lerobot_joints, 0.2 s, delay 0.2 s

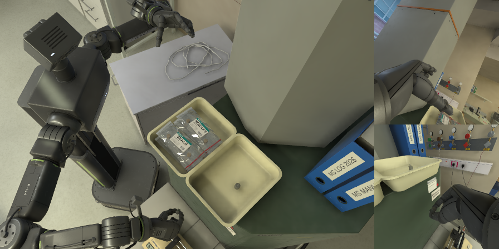R joints 0 93 17 106 103 -51 50, 512 -372 1388, 23 63 -74, 95 -32 1, 1, tips 12 29 104, 13 47 105, 6 37 55, -9 35 49, -18 34 44. L joints 86 46 -33 130 53 -60 114, 424 61 1654, 30 -95 -10, -87 -23 -43, 81, tips 13 10 103, 18 -89 104, 3 -89 105, -11 -90 102, -24 -88 86. Torso joints 945. Camera 563 -501 2224, -8 45 -89, 99 17 0
{"right_j1.pos": 0.1, "right_j2.pos": 93.3, "right_j3.pos": 16.7, "right_j4.pos": 106.0, "right_j5.pos": 103.1, "right_j6.pos": -50.9, "right_j7.pos": 49.6, "right_grip.pos": 1, "right_thumb_x.pos": 12.4, "right_thumb_y.pos": 28.9, "right_thumb_z.pos": 104.3, "right_index_x.pos": 13.4, "right_index_y.pos": 47.4, "right_index_z.pos": 105.4, "right_middle_x.pos": 5.7, "right_middle_y.pos": 37.0, "right_middle_z.pos": 54.5, "right_ring_x.pos": -8.7, "right_ring_y.pos": 35.1, "right_ring_z.pos": 48.7, "right_little_x.pos": -17.9, "right_little_y.pos": 34.3, "right_little_z.pos": 44.0, "left_j1.pos": 86.3, "left_j2.pos": 45.8, "left_j3.pos": -32.6, "left_j4.pos": 129.9, "left_j5.pos": 53.0, "left_j6.pos": -59.9, "left_j7.pos": 114.2, "left_grip.pos": 100, "left_thumb_x.pos": 12.6, "left_thumb_y.pos": 10.3, "left_thumb_z.pos": 103.3, "left_index_x.pos": 17.8, "left_index_y.pos": -89.0, "left_index_z.pos": 104.3, "left_middle_x.pos": 3.3, "left_middle_y.pos": -89.5, "left_middle_z.pos": 105.3, "left_ring_x.pos": -10.6, "left_ring_y.pos": -90.1, "left_ring_z.pos": 102.1, "left_little_x.pos": -23.7, "left_little_y.pos": -87.9, "left_little_z.pos": 85.7, "t1.pos": 944.8}

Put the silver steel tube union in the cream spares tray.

{"right_j1.pos": -12.4, "right_j2.pos": 122.4, "right_j3.pos": 28.3, "right_j4.pos": 87.9, "right_j5.pos": 122.9, "right_j6.pos": -58.1, "right_j7.pos": 38.0, "right_grip.pos": 0, "right_thumb_x.pos": 13.3, "right_thumb_y.pos": 36.4, "right_thumb_z.pos": 102.3, "right_index_x.pos": 14.3, "right_index_y.pos": 40.6, "right_index_z.pos": 102.6, "right_middle_x.pos": 5.6, "right_middle_y.pos": 36.9, "right_middle_z.pos": 55.2, "right_ring_x.pos": -9.0, "right_ring_y.pos": 35.4, "right_ring_z.pos": 49.4, "right_little_x.pos": -17.4, "right_little_y.pos": 34.3, "right_little_z.pos": 43.8, "left_j1.pos": 86.2, "left_j2.pos": 45.9, "left_j3.pos": -32.6, "left_j4.pos": 129.8, "left_j5.pos": 53.0, "left_j6.pos": -59.8, "left_j7.pos": 114.0, "left_grip.pos": 100, "left_thumb_x.pos": 12.6, "left_thumb_y.pos": 10.3, "left_thumb_z.pos": 103.3, "left_index_x.pos": 17.8, "left_index_y.pos": -89.0, "left_index_z.pos": 104.3, "left_middle_x.pos": 3.3, "left_middle_y.pos": -89.5, "left_middle_z.pos": 105.3, "left_ring_x.pos": -10.6, "left_ring_y.pos": -90.1, "left_ring_z.pos": 102.1, "left_little_x.pos": -23.7, "left_little_y.pos": -87.9, "left_little_z.pos": 85.7, "t1.pos": 944.9}
